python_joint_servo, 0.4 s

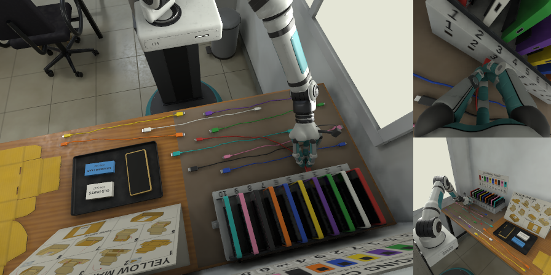R joints -43 58 83 84 -34 55, 702 409 854, 79 -2 -61, -21 -95 -24, 5, tips 0 -5 150, 15 -4 148, 10 14 149, -1 9 151, -9 1 151. Torso joints 675. Base. Camera 843 25 1599, -38 6 -92, 20 98 -2
arm.servo_j([-0.749, 1.006, 1.453, 1.470, -0.591, 0.965])
arm.gripper.move(0.005)
arm.move_thumb(0.000, -0.005, 0.150)
arm.move_index(0.015, -0.004, 0.148)
arm.move_middle(0.010, 0.014, 0.149)
arm.move_ring(-0.001, 0.009, 0.151)
arm.move_little(-0.009, 0.001, 0.151)
torso.move(0.675)
base.move(0.000, 0.000, 0.000)

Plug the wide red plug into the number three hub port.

arm.servo_j([-0.740, 1.019, 1.423, 1.481, -0.594, 0.948])
arm.gripper.move(0.036)
arm.move_thumb(0.000, 0.024, 0.131)
arm.move_index(-0.014, 0.005, 0.125)
arm.move_middle(-0.011, -0.015, 0.124)
arm.move_ring(0.019, -0.026, 0.123)
arm.move_little(0.031, 0.009, 0.123)
